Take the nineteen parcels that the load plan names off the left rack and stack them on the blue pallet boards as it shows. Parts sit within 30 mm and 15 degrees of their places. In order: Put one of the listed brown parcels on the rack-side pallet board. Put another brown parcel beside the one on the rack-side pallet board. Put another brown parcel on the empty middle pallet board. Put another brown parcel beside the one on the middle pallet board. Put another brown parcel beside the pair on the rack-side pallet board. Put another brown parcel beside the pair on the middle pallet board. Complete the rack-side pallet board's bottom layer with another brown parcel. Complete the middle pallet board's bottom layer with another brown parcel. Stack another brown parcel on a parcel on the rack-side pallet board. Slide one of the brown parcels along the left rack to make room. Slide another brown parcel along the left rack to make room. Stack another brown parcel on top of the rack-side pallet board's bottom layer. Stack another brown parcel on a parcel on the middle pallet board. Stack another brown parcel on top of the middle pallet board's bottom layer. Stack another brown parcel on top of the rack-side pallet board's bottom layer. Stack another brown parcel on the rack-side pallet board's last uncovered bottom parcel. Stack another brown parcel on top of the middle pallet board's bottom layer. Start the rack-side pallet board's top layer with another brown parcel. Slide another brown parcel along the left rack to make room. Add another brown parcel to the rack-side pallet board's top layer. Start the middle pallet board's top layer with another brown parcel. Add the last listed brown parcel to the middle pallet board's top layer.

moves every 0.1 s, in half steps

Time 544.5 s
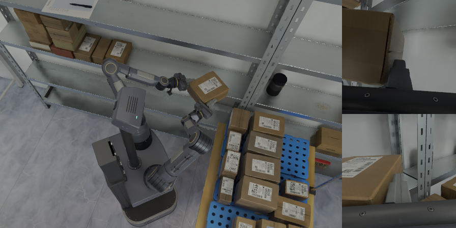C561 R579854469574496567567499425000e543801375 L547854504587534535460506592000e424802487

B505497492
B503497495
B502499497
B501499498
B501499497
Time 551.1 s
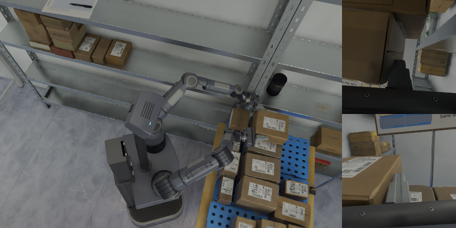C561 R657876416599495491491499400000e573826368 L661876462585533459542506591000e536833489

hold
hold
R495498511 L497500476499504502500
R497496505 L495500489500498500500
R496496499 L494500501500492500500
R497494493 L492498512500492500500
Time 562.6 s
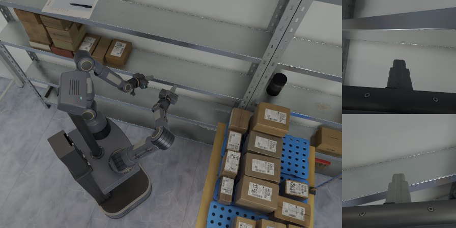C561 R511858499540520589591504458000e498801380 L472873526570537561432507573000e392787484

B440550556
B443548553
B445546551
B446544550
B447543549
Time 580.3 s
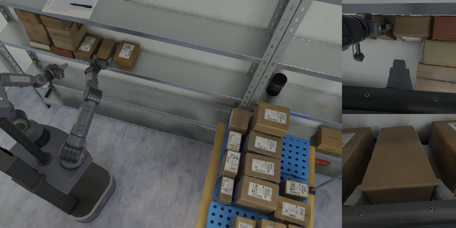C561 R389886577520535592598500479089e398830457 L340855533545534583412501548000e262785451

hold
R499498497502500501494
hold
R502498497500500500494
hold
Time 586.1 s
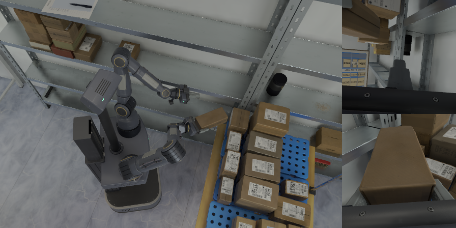C561 R565880442586535539541500409083e512804364 L555855476593534513486501599000e442786490

B513500487
hold
hold
hold
hold
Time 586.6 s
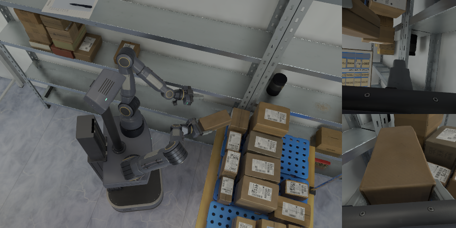C561 R568880439587534537539500408083e514804363 L559854473594534511488501599000e448786490

hold
hold
hold
R504476498
R512450496
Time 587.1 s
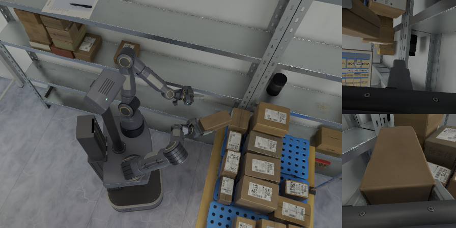C561 R569879439586535537539500408083e513803362 L560855473594534511488501599000e448786490

R522420493
R530406492501502498500
R551416486501508498500
R572442479501516498500
R594472472501524498500
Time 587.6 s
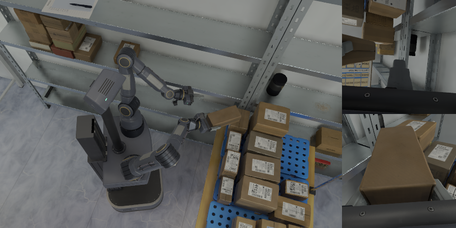C561 R580860436588535532534500406083e504796357 L559854473594534511488501599000e448786490

R608488470501530498500
R609498468499530497500
R607498467499530497500
R609498465499532497500
R607498467501532498500
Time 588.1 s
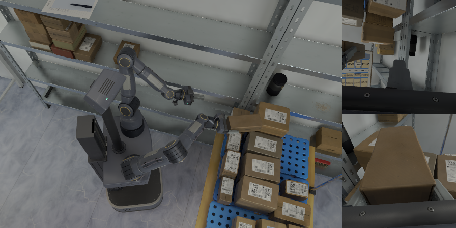C561 R609859428594535507508500400083e515805365 L560855473594534511488501599000e448786490

R610498466501532498500
R610498466498530499500
R607498467498530499500
R601500470499530497500
R579518474499522497500
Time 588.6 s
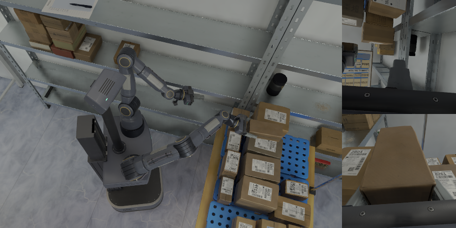C561 R637859420592535482481500402083e527822379 L560855473593534511488501599000e448786490

R557540481499514497500
R536560486499508497500
R523570491
R517578492
R515578493
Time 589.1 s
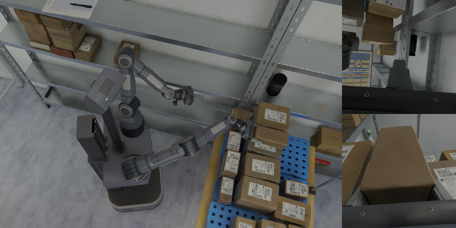C561 R648874417590535475473500404083e533838386 L560855473594534511488501599000e448786490

R512568493
R508554496
R502538497
R498524499
R498514499
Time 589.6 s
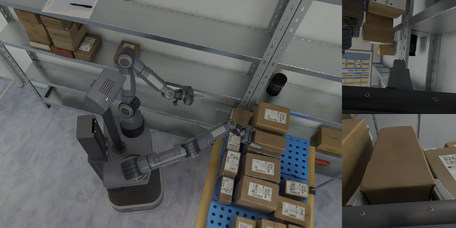C561 R650888417590534475474499404083e535847387 L560855473594534511488501599000e448786490

R498508499
R497504498
hold
hold
R496500499500500500513
hold
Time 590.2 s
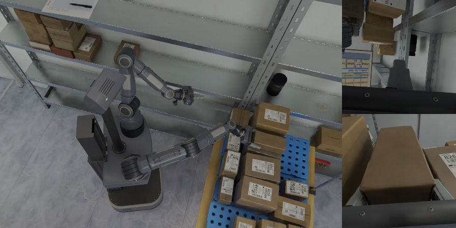C561 R650889417591534475473500404086e535847387 L560855474594534511488501599000e448786490

hold
hold
R498496499
hold
hold
hold
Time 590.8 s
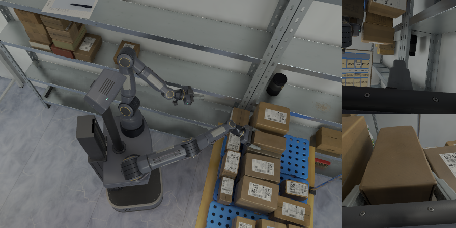C561 R650889417591534475473500404096e535848388 L560855473594534511488501599000e448786490

R484496501
R468496505
R450492509
R438492513499500502500
R434488515
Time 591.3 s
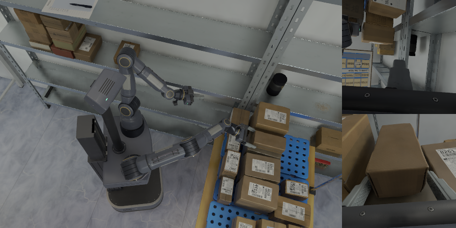C561 R641888419591534475474499403096e533839385 L560855473594534511488501599000e448786490

R435482516e478448500
R441460515
R442436514
R449420511
R449414511
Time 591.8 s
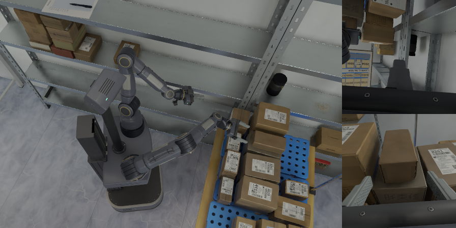C561 R627877423590535475474499403096e527823384 L560855473594534511488501599000e448786490

R450410512
R452414510
R462430510
R472448505
R484472501
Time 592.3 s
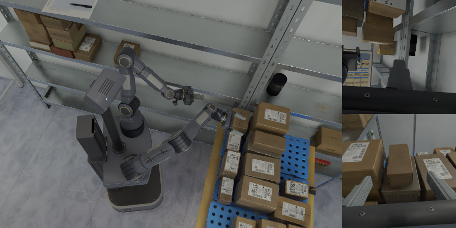C561 R616858426590535475474499404096e519812381 L559855473594534511488501599000e448786490

hold
hold
hold
hold
R478500511502490497460 L498508511
R453500526503478495460 L496518524497502501500
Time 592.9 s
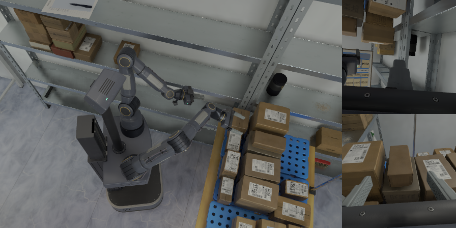C561 R614857427591534477476500403096e518810380 L560855474594534511488501599000e448786490

R423500542503466492460 L496528538497504501500
R402502554504458491460 L495536550494504501500
R392504562504452491460 L495542557494504501500
R392504562504450491460 L495542557494504501500
R387504563504448491460 L496544558496504502500
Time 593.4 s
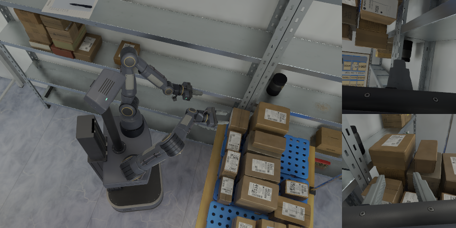C561 R593857439596528509509503400048e509800371 L559864486594535507491505600000e452786491

R392502559504452491460 L495542553496504502500
R410502550503462492500 L495534543494504501500
R432502536503470495500 L496524531
R463500518502484497500 L499512516
R488498504501494498500 L498502503500502500500
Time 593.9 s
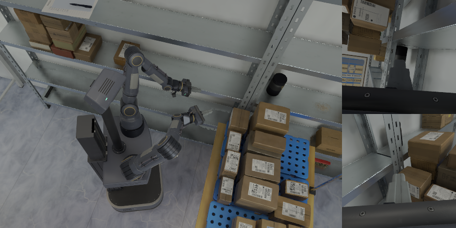C561 R571858452588521543543504410000e506797367 L559873498593536503494508599000e458788494

hold
hold
L499498497
B499500505
B496499513
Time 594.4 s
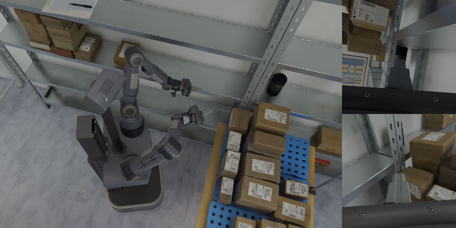C561 R570858453587521544544504410000e506798367 L558873499593536503494509599000e458788494

B493499523
B491499532
B489498541
B486497549
B484497557
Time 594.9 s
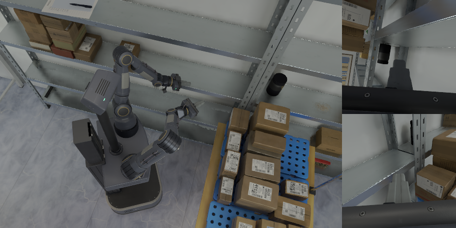C561 R559858468582521554554504416000e506797374 L542873511592536514482509598000e442788495

B482497564
B481496571
B479495574
B478495579
B476495585
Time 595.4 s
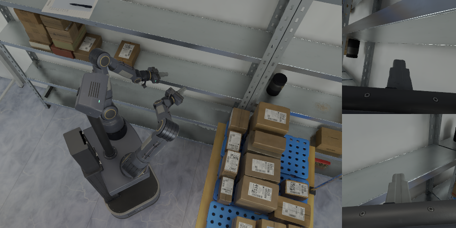C561 R528858495563521575576504435000e504798389 L499873532585536539455509589000e412788490

B476495587
B476495585
B476494587
B477494585
B477495583
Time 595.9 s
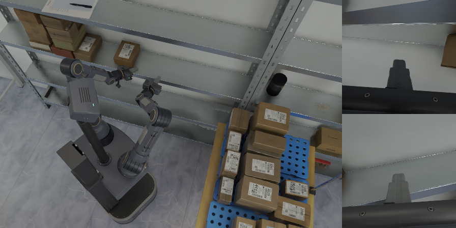C561 R491858513540521589591504458000e496798406 L453873541571536561433509573000e377788474

B478496579
B480496573
B481496569
B483496562
B485497555
